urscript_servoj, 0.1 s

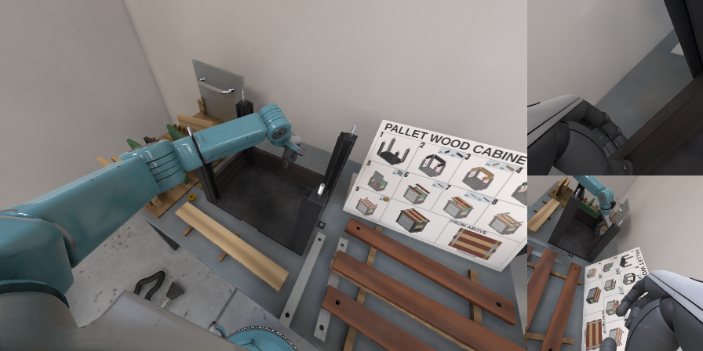R joints 96 94 -62 90 120 -90 -48, 397 -499 339, 0 0 -100, 64 76 0, 19, tips 17 23 106, 17 71 107, 6 44 74. L joints 72 21 -65 73 42 -67 35, 648 112 87, -7 1 -100, -97 21 8, 14, tips 14 -32 124, 23 -61 125, 6 -61 125. Torso joints 239. Base. Head 20 49. Camera 168 27 562, 62 23 -75, 35 -94 0
servoj([1.6815, 1.6478, -1.0822, 1.5770, 2.0881, -1.5633, -0.8316]) # right
rq_move(204) # right
set_thumb([0.017, 0.023, 0.106]) # right
set_index([0.017, 0.071, 0.107]) # right
set_middle([0.006, 0.044, 0.074]) # right
servoj([1.2609, 0.3656, -1.1273, 1.2687, 0.7384, -1.1732, 0.6173]) # left
rq_move(218) # left
set_thumb([0.014, -0.032, 0.124]) # left
set_index([0.023, -0.061, 0.125]) # left
set_middle([0.006, -0.061, 0.125]) # left
set_torso([0.239])
set_base([0.000, 0.000, 0.0000])
set_head([0.3531, 0.8502])

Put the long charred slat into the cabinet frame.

servoj([1.6822, 1.6491, -1.0815, 1.5767, 2.0890, -1.5640, -0.8328]) # right
rq_move(202) # right
set_thumb([0.016, 0.023, 0.106]) # right
set_index([0.017, 0.071, 0.108]) # right
servoj([1.2732, 0.3509, -1.1261, 1.2849, 0.7319, -1.2024, 0.6373]) # left
rq_move(199) # left
set_thumb([0.014, -0.029, 0.124]) # left
set_index([0.023, -0.064, 0.126]) # left
set_middle([0.006, -0.065, 0.125]) # left
set_base([0.000, 0.000, -0.0004])
set_head([0.3512, 0.8506])
